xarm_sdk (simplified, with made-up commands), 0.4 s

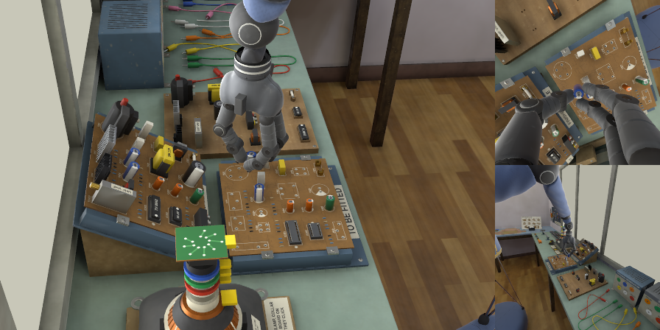R 746 60 876, 0 -1 -100, -96 29 -1, 6, tips 0 -16 176, 15 17 178, -15 8 177. Base. Camera 623 947 1591, 11 -76 -64, -99 -16 3
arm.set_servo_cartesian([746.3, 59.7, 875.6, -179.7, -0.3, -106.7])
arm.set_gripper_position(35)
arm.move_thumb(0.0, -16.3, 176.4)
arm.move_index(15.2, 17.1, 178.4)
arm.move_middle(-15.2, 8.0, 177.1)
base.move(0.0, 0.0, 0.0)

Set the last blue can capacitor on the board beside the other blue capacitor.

arm.set_servo_cartesian([713.1, 122.8, 852.9, -180.1, -0.1, -82.4])
arm.set_gripper_position(0)
arm.move_thumb(0.0, -13.5, 175.3)
arm.move_index(15.2, 13.8, 177.1)
arm.move_middle(-15.2, 7.7, 176.9)
base.move(0.0, 0.1, 0.0)
